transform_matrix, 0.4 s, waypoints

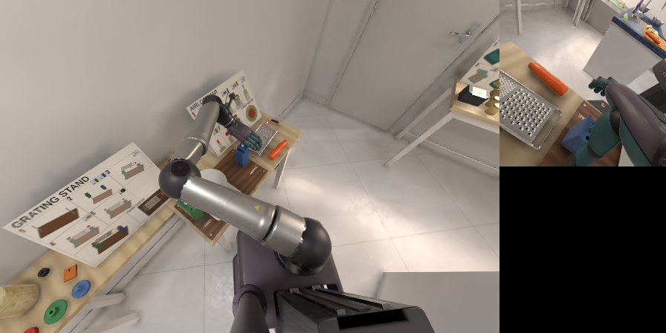R 555 111 157, 16 -10 -98, -52 -86 0, 96, tips 15 -32 111, 21 124 112, 4 125 113, -13 125 109, -29 120 89. Base. Camera 12 149 778, 53 -6 -85, -10 -99 0
matrix: 0.842 -0.516 0.159 0.555 -0.507 -0.857 -0.095 0.111 0.185 -0.001 -0.983 0.157; gripper: 0.096; thumb: 0.015 -0.032 0.111; index: 0.021 0.124 0.112; middle: 0.004 0.125 0.113; ring: -0.013 0.125 0.109; little: -0.029 0.120 0.089
base: 0.000 0.000 0.000

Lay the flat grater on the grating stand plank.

matrix: 0.974 -0.161 0.160 0.581 -0.158 -0.987 -0.032 0.091 0.163 0.006 -0.987 0.165; thumb: 0.015 -0.030 0.112; index: 0.021 0.122 0.113; middle: 0.004 0.123 0.114; ring: -0.013 0.124 0.110; little: -0.028 0.120 0.090
